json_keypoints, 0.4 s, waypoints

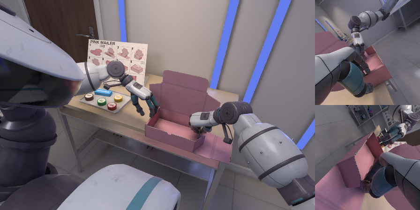R 718 -203 853, 47 0 -88, 0 100 0, 0, tips 21 46 152, 29 63 154, 6 65 154. L 686 59 890, 1 -27 -96, 1 96 -27, 32, tips 21 -32 153, 30 -85 154, 6 -83 154. Base. Camera 43 -250 1445, 76 30 -58, 39 -92 4
{"right": {"points": [661.2, -203.4, 959.0, 717.7, -213.5, 853.1, 717.8, -193.5, 853.1], "thumb": [21.5, 46.2, 152.4], "index": [29.1, 63.3, 154.3], "middle": [5.7, 64.7, 153.7]}, "left": {"points": [684.6, 91.2, 1005.7, 686.1, 84.2, 883.2, 685.5, 34.4, 896.9], "thumb": [21.2, -32.3, 153.1], "index": [29.8, -85.4, 154.4], "middle": [6.1, -83.4, 154.2]}, "base": [0.0, 0.0, 0.000]}

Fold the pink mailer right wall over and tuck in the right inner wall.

{"right": {"points": [663.4, -204.0, 956.2, 719.5, -214.3, 850.2, 719.6, -194.0, 850.2], "thumb": [27.0, 69.2, 143.4], "index": [29.0, 47.3, 147.3], "middle": [6.8, 58.9, 150.1]}, "left": {"points": [685.5, 73.6, 995.0, 686.9, 81.8, 872.7, 686.4, 31.4, 879.9], "thumb": [21.4, -32.7, 153.1], "index": [30.0, -83.6, 154.3], "middle": [6.1, -83.5, 154.3]}, "base": [0.0, -0.1, 0.000]}
